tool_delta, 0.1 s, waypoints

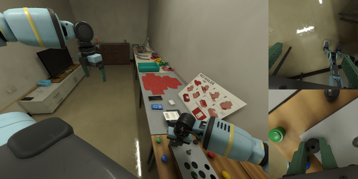R 236 575 241, 0 100 0, 96 0 -29, 23. L -211 234 433, 0 100 0, 89 0 -45, 110. Base. Camera 647, 0 59 81, 100 0 0

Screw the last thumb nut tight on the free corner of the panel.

R501500501500500582496 L500500500500500500500 B500500500
